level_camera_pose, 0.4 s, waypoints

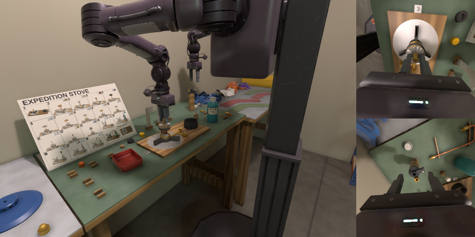R 105 213 1275, 0 100 0, 52 0 -85, 62. L -77 309 791, 0 100 0, -73 0 68, 21. Base. Camera 434, -1 36 93, 100 4 0
R526553569500600500552500415062 L481577448500600500427500568021 B500500500

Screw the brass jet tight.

L481577448500600500400500507021
